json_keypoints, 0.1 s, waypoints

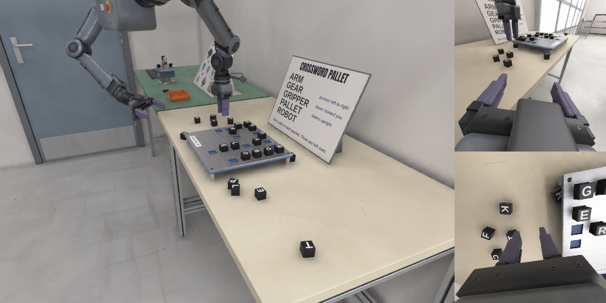R 201 -455 922, 1 0 -100, -23 -97 0, 38. L 1 -183 894, 34 -92 -18, -93 -31 -18, 94. Base. Camera -478 -1437 1324, 52 73 -45, 81 -58 -2
{"right": {"points": [200.3, -454.5, 1042.0, 207.5, -426.9, 921.9, 194.5, -483.2, 922.1]}, "left": {"points": [-40.5, -72.4, 914.9, -52.7, -200.9, 883.7, 53.7, -165.4, 903.9]}, "base": [0.0, 0.0, 0.000]}

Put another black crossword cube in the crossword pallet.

{"right": {"points": [190.8, -396.2, 1007.9, 196.6, -368.0, 887.9, 184.0, -424.3, 887.9]}, "left": {"points": [-40.0, -71.8, 914.6, -52.2, -200.4, 883.4, 54.3, -164.9, 903.7]}, "base": [-0.1, -0.5, 0.000]}
